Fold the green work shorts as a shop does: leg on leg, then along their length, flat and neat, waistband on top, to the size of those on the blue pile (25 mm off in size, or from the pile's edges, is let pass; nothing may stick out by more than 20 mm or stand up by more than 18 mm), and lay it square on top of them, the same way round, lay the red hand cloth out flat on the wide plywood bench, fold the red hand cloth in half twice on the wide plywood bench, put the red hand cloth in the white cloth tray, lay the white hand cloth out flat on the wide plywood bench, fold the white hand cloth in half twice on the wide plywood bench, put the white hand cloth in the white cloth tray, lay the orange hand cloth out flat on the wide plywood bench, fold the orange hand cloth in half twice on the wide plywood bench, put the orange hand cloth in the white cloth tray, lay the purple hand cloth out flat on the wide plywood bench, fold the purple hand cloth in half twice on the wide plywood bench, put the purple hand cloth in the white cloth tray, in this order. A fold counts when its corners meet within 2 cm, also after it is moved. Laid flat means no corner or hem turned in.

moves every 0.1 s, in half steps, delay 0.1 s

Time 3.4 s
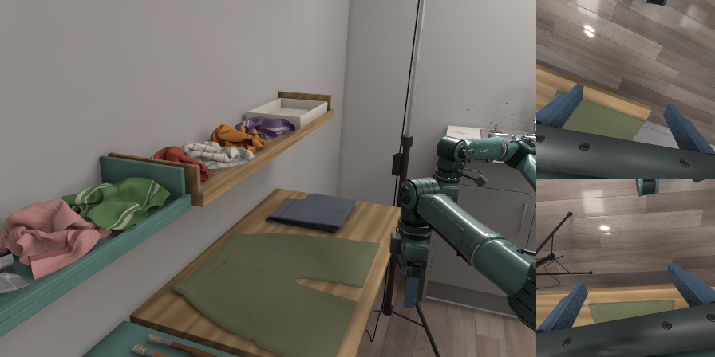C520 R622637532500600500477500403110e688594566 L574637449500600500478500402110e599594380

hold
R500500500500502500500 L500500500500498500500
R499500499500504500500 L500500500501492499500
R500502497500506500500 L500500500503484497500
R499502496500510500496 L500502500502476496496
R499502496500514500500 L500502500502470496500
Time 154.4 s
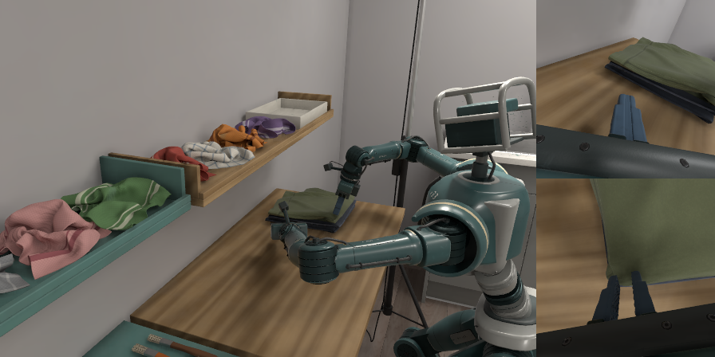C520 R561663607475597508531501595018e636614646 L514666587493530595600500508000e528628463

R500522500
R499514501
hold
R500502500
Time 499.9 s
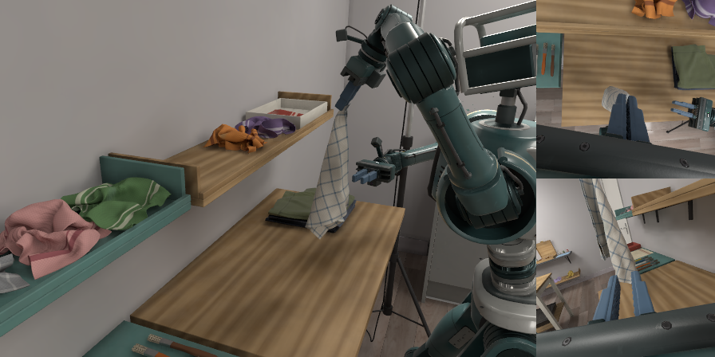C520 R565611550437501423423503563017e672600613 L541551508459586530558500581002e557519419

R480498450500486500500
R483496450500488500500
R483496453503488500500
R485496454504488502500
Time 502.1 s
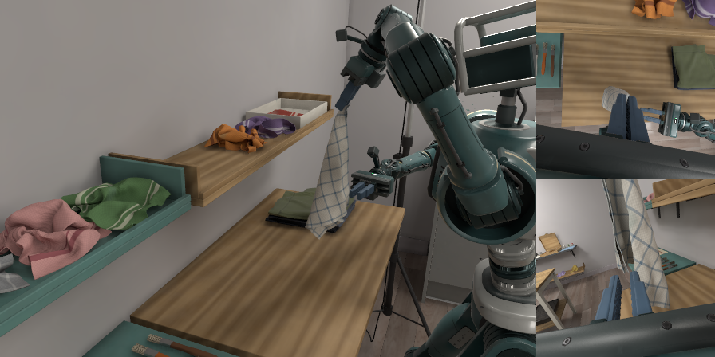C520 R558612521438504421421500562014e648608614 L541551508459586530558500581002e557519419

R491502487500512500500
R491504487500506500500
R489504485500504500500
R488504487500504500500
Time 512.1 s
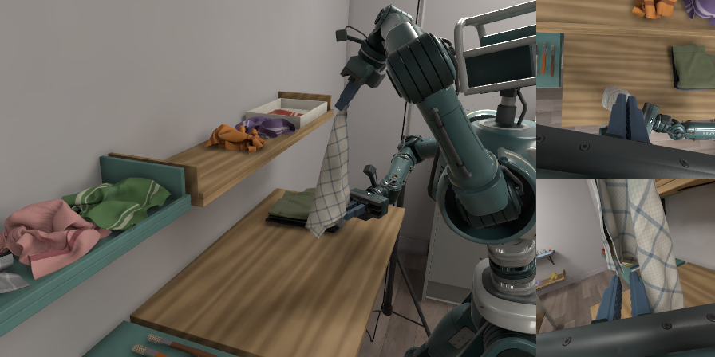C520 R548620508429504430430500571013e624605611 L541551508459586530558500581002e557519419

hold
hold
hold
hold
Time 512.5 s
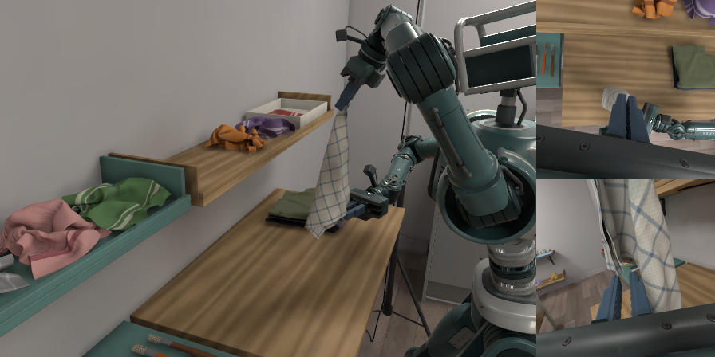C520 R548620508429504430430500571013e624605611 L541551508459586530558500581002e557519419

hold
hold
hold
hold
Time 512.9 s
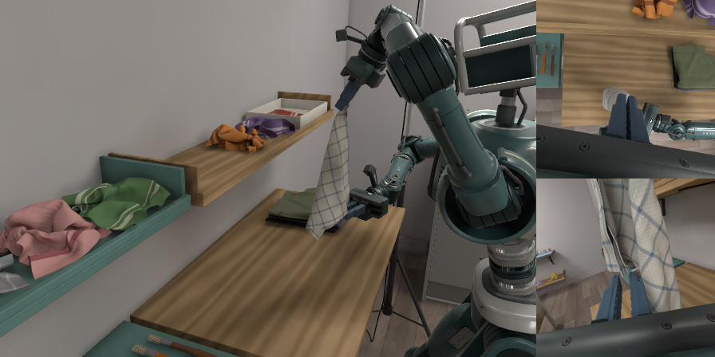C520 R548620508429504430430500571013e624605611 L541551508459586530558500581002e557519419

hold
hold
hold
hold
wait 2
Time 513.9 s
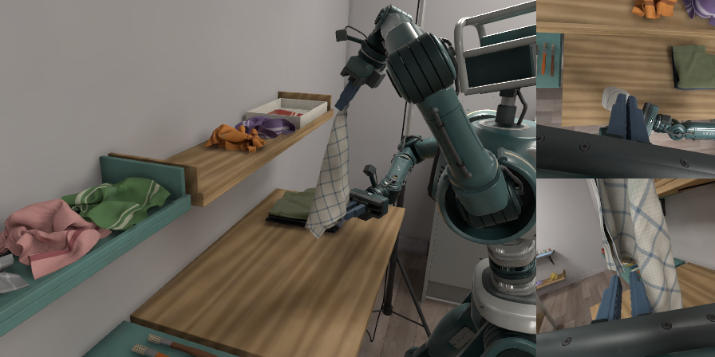C520 R548620508429504430430500571013e624605611 L541551508459586530558500581002e557519419

hold
hold
hold
hold
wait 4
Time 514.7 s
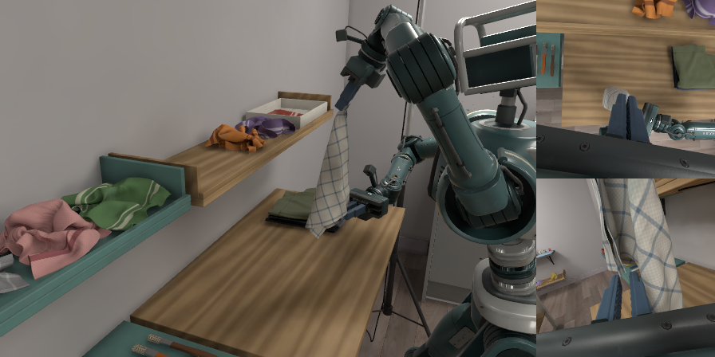C520 R548620508429504430430500571013e624605611 L541551508459586530558500581002e557519419

hold
hold
hold
hold
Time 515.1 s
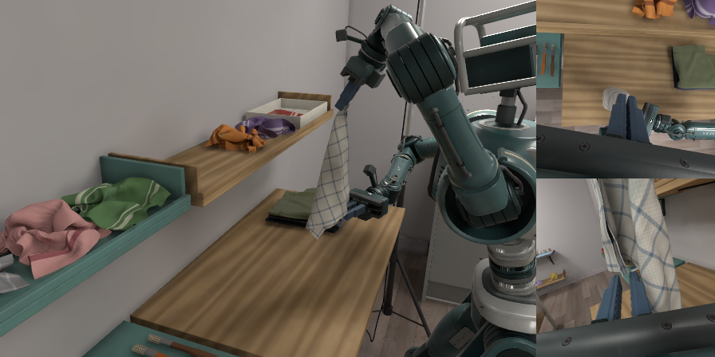C520 R548620508429504430430500571013e624605611 L541551508459586530558500581002e557519419

hold
hold
hold
hold
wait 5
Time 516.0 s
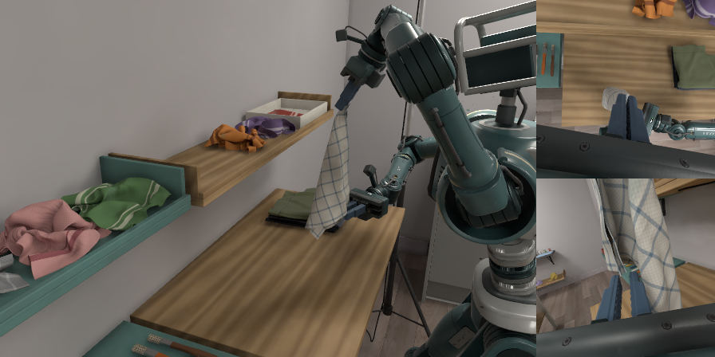C520 R548620508429504430430500571013e624605611 L541551508459586530558500581002e557519419

hold
hold
hold
hold
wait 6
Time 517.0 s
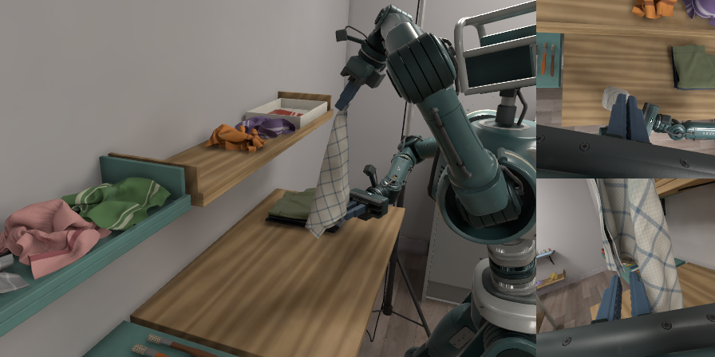C520 R548620508429504430430500571013e624605611 L541551508459586530558500581002e557519419

hold
hold
hold
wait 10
R500498503500500500503
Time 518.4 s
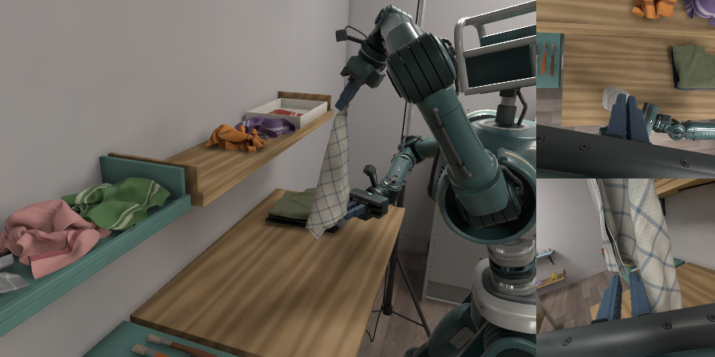C520 R548620508429504430430500571013e624605611 L541551508459586530558500581002e557519419

R500498506500500500503
R500498506500500500497
R498498504
R498498504
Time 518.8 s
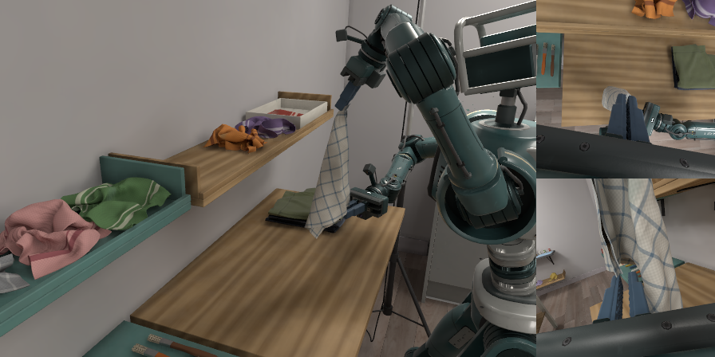C520 R548620509429504430430500572010e624605611 L541551508459586530558500581002e557519419

R498498504
hold
R500500503
hold
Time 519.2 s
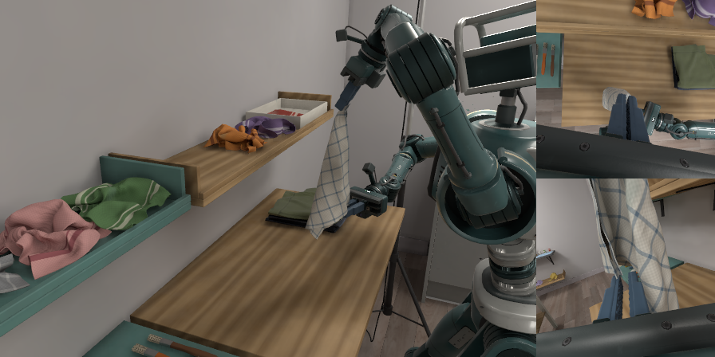C520 R548619510429504430430500571010e625604612 L541551508459586530558500581002e557519419

R500500500
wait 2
R500498500
hold
R501496499
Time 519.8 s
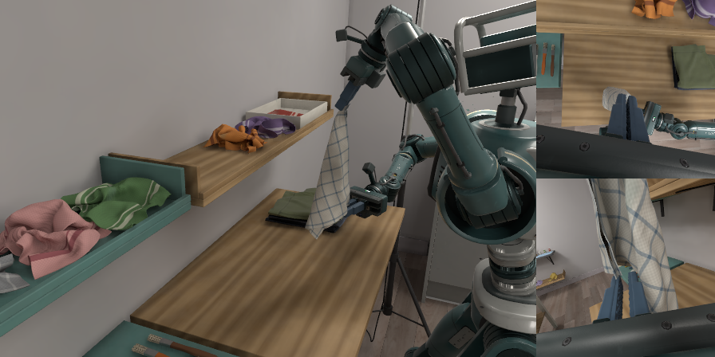C520 R548619510429504430430500572010e625604612 L541551508459586530558500581002e557519419

R501492499
R501490499
R501492499500500500497
R500490500
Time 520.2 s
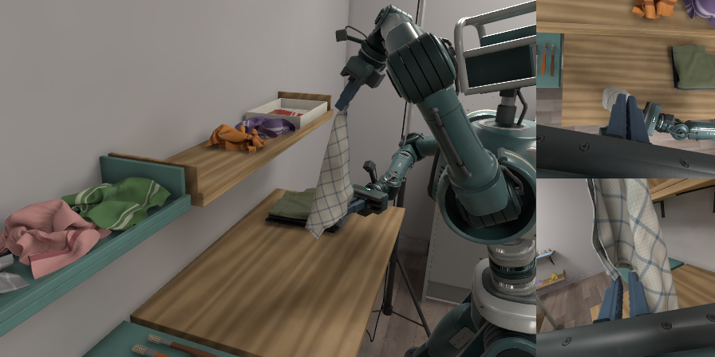C520 R548617510429504430430500572010e625603612 L541551508459586530558500581002e557519419

R499488499500500500503
R499488499
R500488500
R500490500
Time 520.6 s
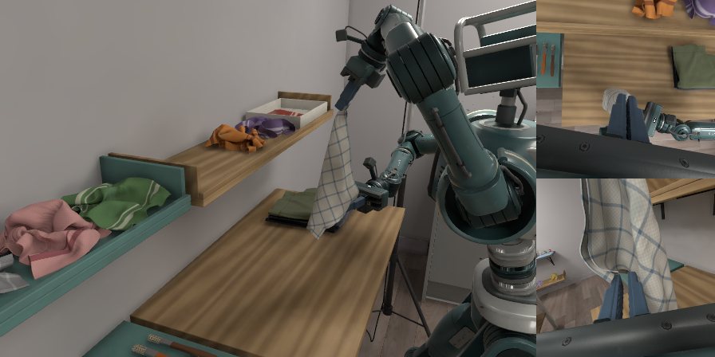C520 R548615510429504430430500572009e624601612 L541551508459586530558500581002e557519419

R500494500
hold
hold
hold
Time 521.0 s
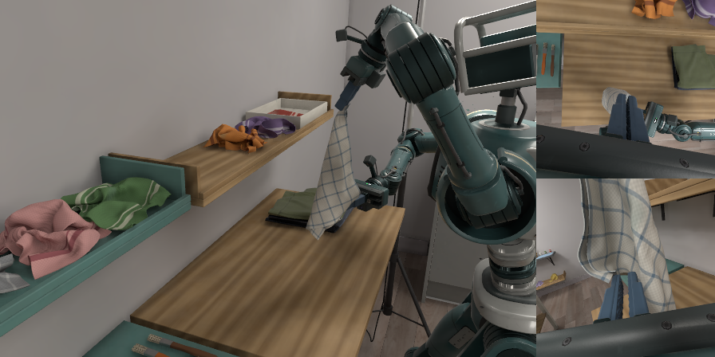C520 R548614510429504430430500572009e623599613 L541551508459586530558500581002e557519419

hold
hold
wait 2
R500498500
R500498500500500500497
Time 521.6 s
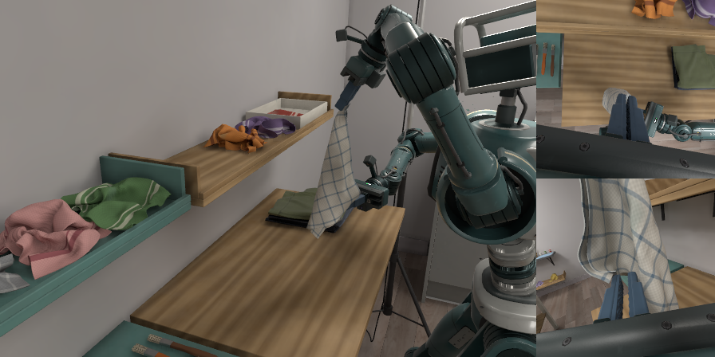C520 R548614510429504430430500572009e623599613 L541551508459586530558500581002e557519419

R500496500
R499496501
R499496501500500500506
R497496503
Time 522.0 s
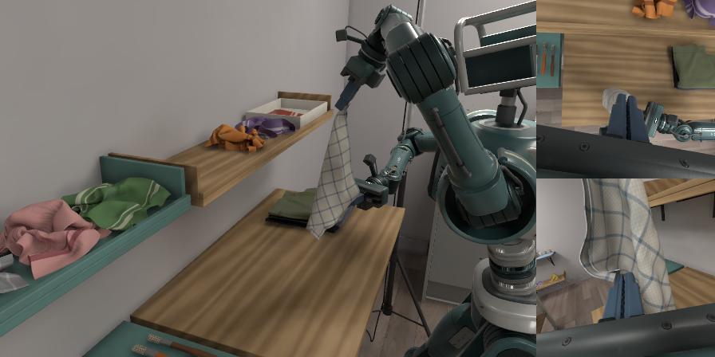C520 R548613510429504430430500572002e623599613 L541551508459586530558500581002e557519419

R499496501
R499496501
hold
R499498501
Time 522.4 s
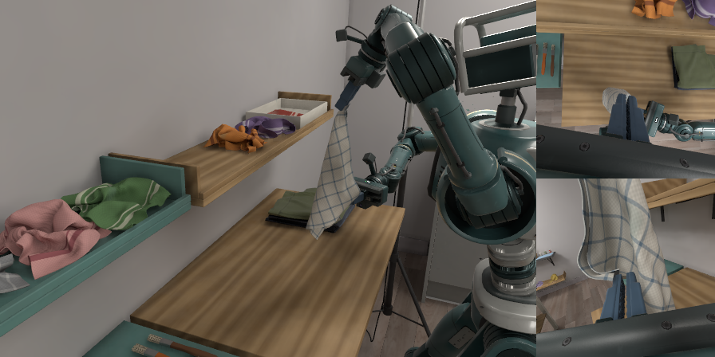C520 R548612510429504430430500572005e623598613 L541551508459586530558500581002e557519419

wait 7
R500502500
R501504499
R501506499
R503508497500500500504
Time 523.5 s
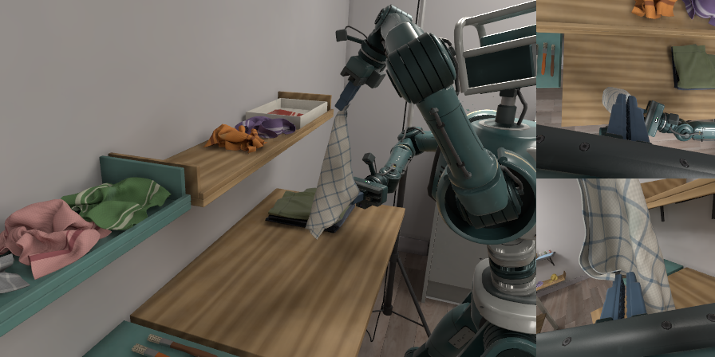C520 R547612510428504430430500572005e623598613 L541551508459586530558500581002e557519419

R503508497
R503510497
R501510499
R501510499
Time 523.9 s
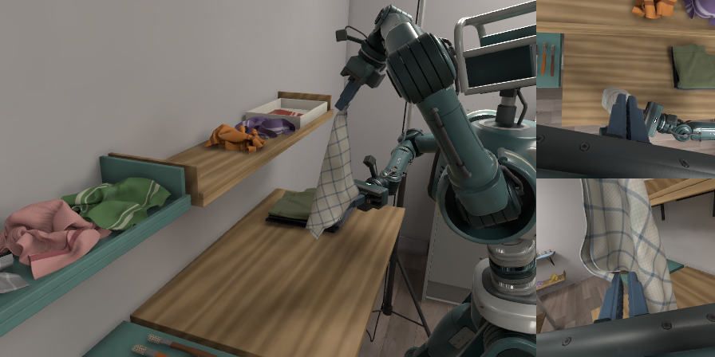C520 R548614510428504430430500572008e623600613 L541551508459586530558500581002e557519419

R501512499
R501512499
R501512499
R501512499
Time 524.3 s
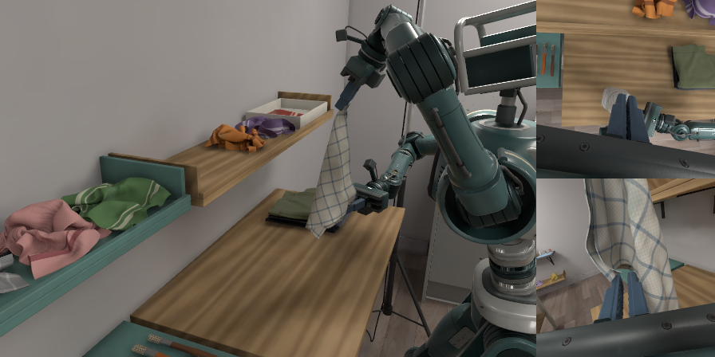C520 R548617509428504430430500572008e624602612 L541551508459586530558500581002e557519419

R501512499
R501510499
R501506499500498500500
R500504497500494500500
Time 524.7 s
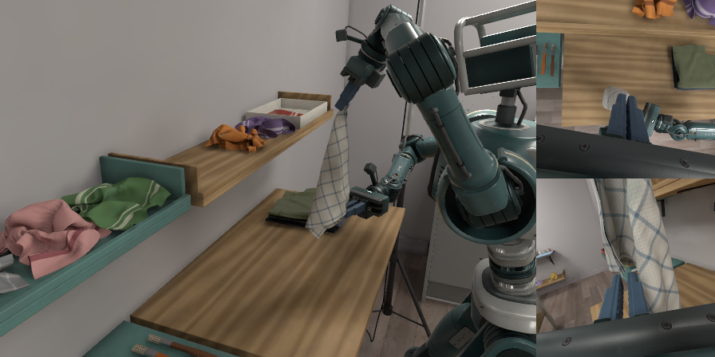C520 R549619509428504430430500572008e625605612 L541551508459586530558500581002e557519419

R500502494500488500500
R499498493497482500500
R497498491497480500500
R497502491500482500500
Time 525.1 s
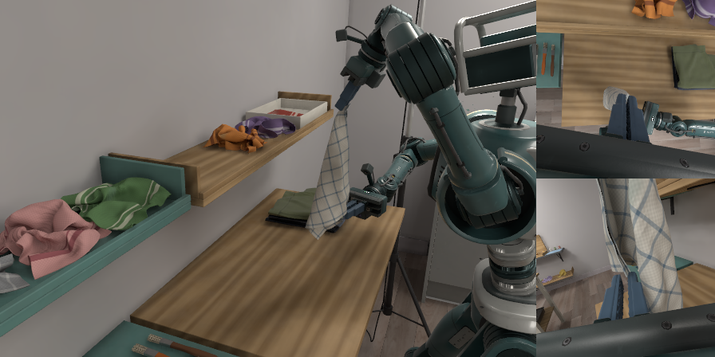C520 R549619508435503424424500565008e627608611 L541551508459586530558500581002e557519419

R499500493500486500500
R500500497500492500500
R499500499500496500500
hold
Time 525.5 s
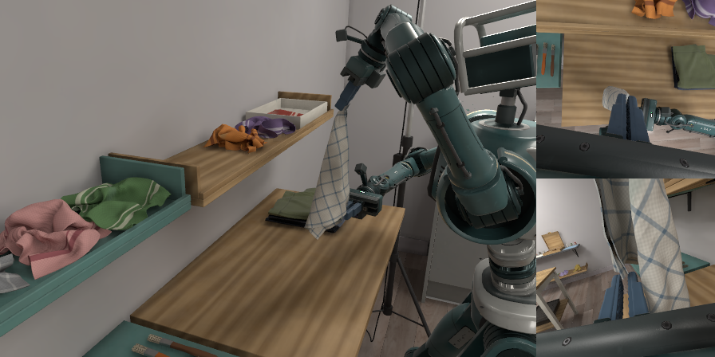C520 R548620507444503418417500557008e629615608 L541551508459586530558500581002e557519419

hold
hold
hold
hold
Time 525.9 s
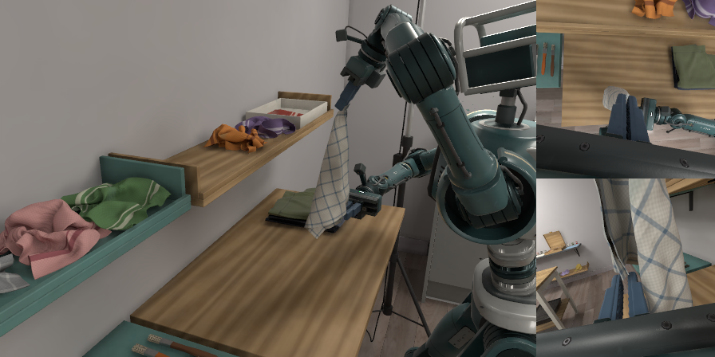C520 R548620506444503417417500556008e629616608 L541551508459586530558500581002e557519419

hold
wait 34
R500500500497500503500
R499500499494500505500
R497500497490500507500
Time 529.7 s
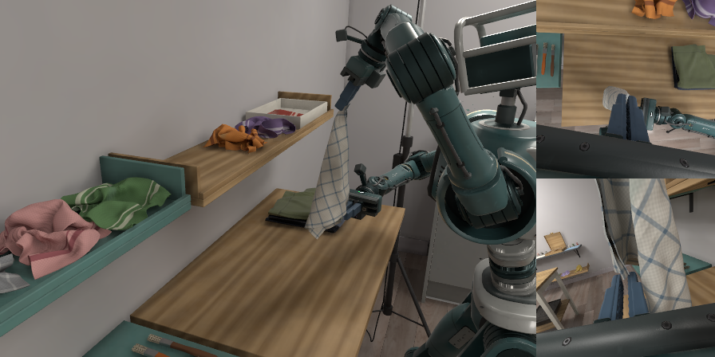C520 R548620506444501417417500556008e630618607 L541551508459586530558500581002e557519419

R497500497486500508500
R496500498483500511500
R496500498483502511500
R496500498483502511500
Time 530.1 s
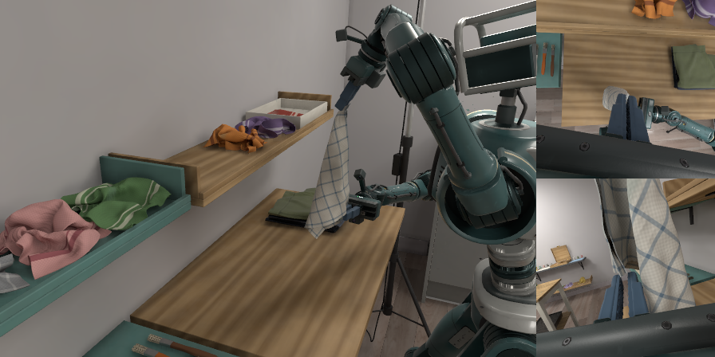C520 R547620506445488417417500556008e637633597 L541551508459586530558500581002e557519419

R496500498484500512500
R496500498484500512500
R496500498483502511500
R497500497487502507500
